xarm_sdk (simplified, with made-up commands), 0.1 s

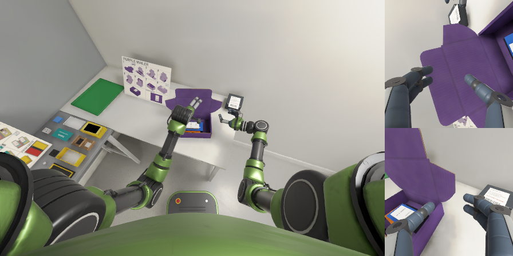R 624 -213 182, 84 42 -34, 44 -90 0, 54, tips 0 -36 145, 12 35 147, -12 35 147. L 621 -22 272, 83 -42 -36, -18 41 -89, 60, tips 0 39 145, 12 -38 146, -12 -38 146. Base. Head 0 60. Camera 100 -1 906, 50 0 -87, 0 -100 0
right.set_servo_cartesian([623.7, -213.3, 182.0, 179.8, -70.3, 26.5])
right.set_gripper_position(365)
right.move_thumb(0.0, -36.0, 145.2)
right.move_index(11.5, 35.3, 146.6)
right.move_middle(-11.5, 35.1, 146.6)
left.set_servo_cartesian([620.8, -22.0, 272.1, -112.0, 15.6, -123.3])
left.set_gripper_position(404)
left.move_thumb(0.0, 39.1, 145.4)
left.move_index(11.5, -37.8, 146.1)
left.move_middle(-11.5, -37.9, 146.1)
base.move(0.0, 0.0, 0.0)
head.move(-0.1, 59.9)

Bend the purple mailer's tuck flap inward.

right.set_gripper_position(366)
right.move_thumb(0.0, -36.2, 145.2)
right.move_index(11.5, 35.1, 146.7)
right.move_middle(-11.5, 35.7, 146.7)
left.set_servo_cartesian([643.6, -16.0, 284.8, -108.4, 7.9, -114.5])
left.set_gripper_position(406)
left.move_thumb(0.0, 38.8, 145.0)
left.move_index(11.5, -38.2, 146.1)
left.move_middle(-11.5, -38.3, 146.2)
